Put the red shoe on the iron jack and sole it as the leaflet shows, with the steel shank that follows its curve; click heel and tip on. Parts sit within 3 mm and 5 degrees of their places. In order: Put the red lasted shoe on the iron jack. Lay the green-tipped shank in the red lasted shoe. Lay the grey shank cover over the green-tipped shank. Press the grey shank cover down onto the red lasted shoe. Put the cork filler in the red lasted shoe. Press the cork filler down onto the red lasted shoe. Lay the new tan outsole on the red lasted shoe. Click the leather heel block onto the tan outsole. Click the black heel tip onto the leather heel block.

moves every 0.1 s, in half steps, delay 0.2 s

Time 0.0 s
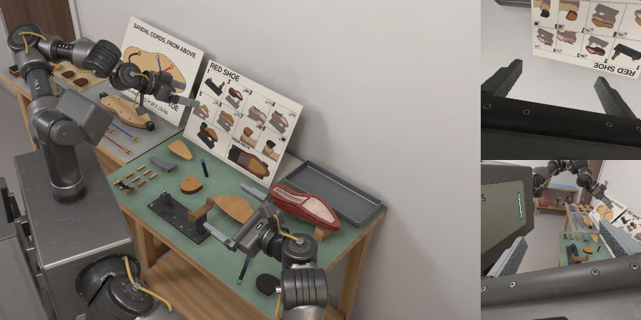C541 R493722461431507572566466566110e527766369 L467740597581550532460507591110e354700599

hold
B500500505
B500500516
B500500533
L496500501 B500500548
L495500504 B500500560
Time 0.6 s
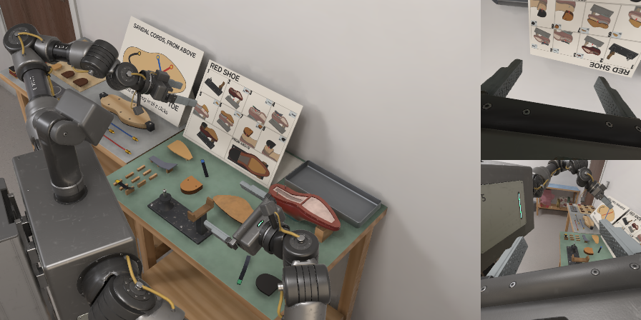C541 R493722465428507569563466569110e531766375 L460739599579550536455507589110e347699597

R497500503 B500500568
L496500501 B500500571
B500500570
B500500565
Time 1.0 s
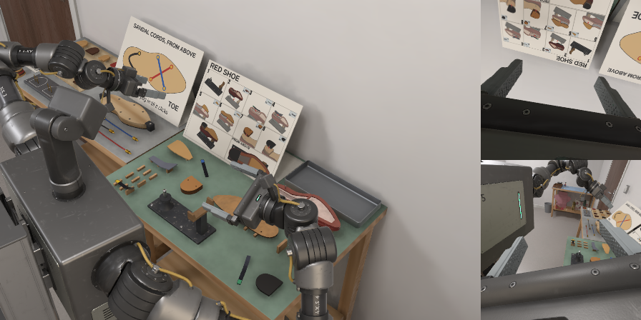C541 R488722483416507554549466580110e542766401 L430740608571550550439507579110e319701584

B500500556
L502500499 B500500543
B500500528
L504498499 B500500512
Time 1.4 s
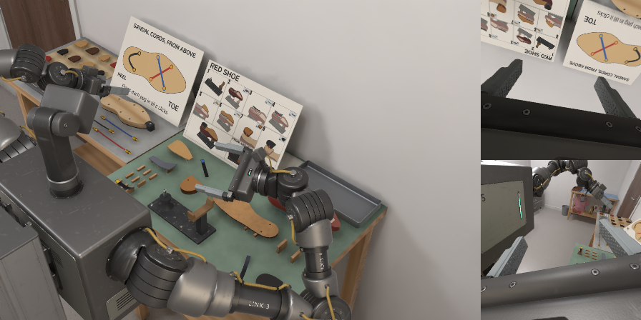C541 R481722496409507540536466587110e548766421 L405740610563550560428507569110e302701571

R503500497 L506498498
hold
hold
hold
